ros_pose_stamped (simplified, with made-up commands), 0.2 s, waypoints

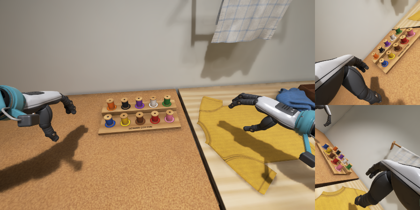R 527 -272 936, 48 33 -81, 67 46 58, 70, tips 15 5 124, 21 89 126, 4 90 125. L 476 271 962, 8 0 -100, -100 3 -8, 80, tips 15 1 125, 21 -94 126, 4 -94 125. Base. Head 0 40. Camera 204 0 1258, 76 0 -65, 0 -100 0
right_pose: {position: {x: 0.5267, y: -0.2716, z: 0.9356}, orientation: {x: 0.445, y: 0.841, z: 0.270, w: 0.145}}
right_gripper: {position: 0.0697}
right_thumb: {thumb_x: 0.0147, thumb_y: 0.0047, thumb_z: 0.1243}
right_index: {index_x: 0.0212, index_y: 0.0891, index_z: 0.1256}
right_middle: {middle_x: 0.0039, middle_y: 0.0895, middle_z: 0.1255}
left_pose: {position: {x: 0.4763, y: 0.2710, z: 0.9615}, orientation: {x: -0.698, y: 0.715, z: -0.030, w: 0.030}}
left_gripper: {position: 0.0796}
left_thumb: {thumb_x: 0.0152, thumb_y: 0.0006, thumb_z: 0.1245}
left_index: {index_x: 0.0210, index_y: -0.0938, index_z: 0.1259}
left_middle: {middle_x: 0.0040, middle_y: -0.0942, middle_z: 0.1254}
base: {forward: 0.0000, left: 0.0000, turn_left: 0.000}
head: {pan: 0.000, tilt: 0.700}

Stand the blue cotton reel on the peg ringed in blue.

right_pose: {position: {x: 0.5250, y: -0.2717, z: 0.9367}, orientation: {x: 0.445, y: 0.841, z: 0.271, w: 0.146}}
right_gripper: {position: 0.0695}
right_thumb: {thumb_x: 0.0148, thumb_y: 0.0045, thumb_z: 0.1243}
right_index: {index_x: 0.0212, index_y: 0.0896, index_z: 0.1255}
right_middle: {middle_x: 0.0040, middle_y: 0.0897, middle_z: 0.1255}
left_pose: {position: {x: 0.4746, y: 0.2711, z: 0.9626}, orientation: {x: -0.698, y: 0.715, z: -0.031, w: 0.031}}
left_thumb: {thumb_x: 0.0153, thumb_y: 0.0005, thumb_z: 0.1245}
left_index: {index_x: 0.0209, index_y: -0.0940, index_z: 0.1258}
left_middle: {middle_x: 0.0041, middle_y: -0.0944, middle_z: 0.1254}
base: {forward: -0.0240, left: 0.0000, turn_left: 0.000}
